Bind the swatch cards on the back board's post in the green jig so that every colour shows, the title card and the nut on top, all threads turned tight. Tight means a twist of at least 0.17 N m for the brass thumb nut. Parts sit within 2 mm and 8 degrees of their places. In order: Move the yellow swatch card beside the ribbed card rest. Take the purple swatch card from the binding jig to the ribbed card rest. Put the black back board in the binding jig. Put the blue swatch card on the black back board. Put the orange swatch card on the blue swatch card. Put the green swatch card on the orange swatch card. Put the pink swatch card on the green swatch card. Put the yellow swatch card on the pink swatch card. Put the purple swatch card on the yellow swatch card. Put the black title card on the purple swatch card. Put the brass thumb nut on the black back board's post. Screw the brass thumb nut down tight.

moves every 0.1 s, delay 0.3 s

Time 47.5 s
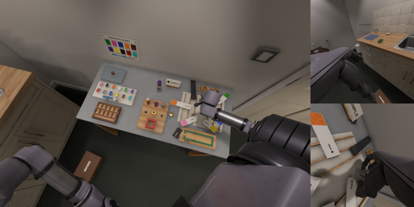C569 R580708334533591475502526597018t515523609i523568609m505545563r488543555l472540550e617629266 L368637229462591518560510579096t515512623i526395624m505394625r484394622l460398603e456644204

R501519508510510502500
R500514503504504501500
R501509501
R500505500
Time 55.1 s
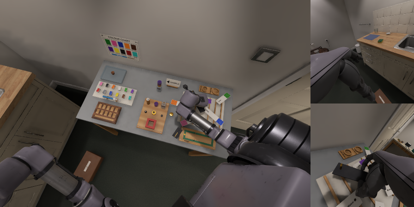C569 R565707334498599514596498527018t515523609i523567610m505544564r488543557l472540552e587647260 L368637229462591518560510579096t515512623i526395624m505394625r484394622l460398603e456644204

R500501434502468503500
R501501434501468503500
R501504439501470503500
R500508446501473503500
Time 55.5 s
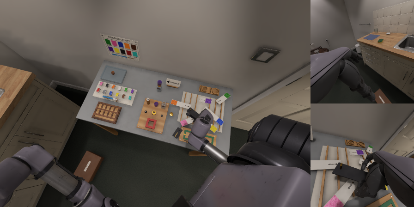C569 R566707308489599513575499567018t515523609i523567610m505545563r488543556l472540551e597637226 L367637229462591518560510579096t515512623i526395624m505394625r484394622l460398603e456644204

R500510462500481503500
R499509481499490502500
R500506494
R500504498
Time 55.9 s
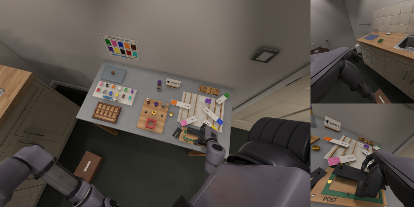C569 R566709284483598509543499590018t515523609i523567610m505545563r488543556l472540551e602618204 L368637229462591518560510579096t515512623i526395624m505394625r484394622l460398603e456644204

hold
R500500500500500501500
R500500500
hold
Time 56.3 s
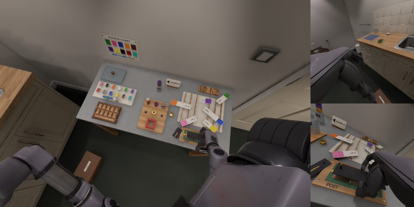C569 R566711281481598507539501592018t515523609i523567610m505545563r488543556l472540551e604615203 L368637229462591518560510579096t515512623i526395624m505394625r484394622l460398603e456644204

hold
hold
R500501500
R499502500499501500500
